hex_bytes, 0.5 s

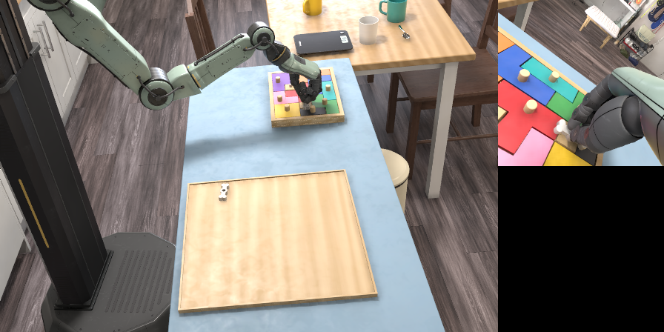R 91 987 1599, 1 100 0, 100 -1 1, 0, tips 20 50 149, 30 61 150, 8 61 149, -13 48 76. Base. Camera 1848, -5 61 79, 100 9 0

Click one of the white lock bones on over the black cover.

7F97FD87D7F980D800FF27FF8267EC8007F68047F67EF7F38008127C5800800800
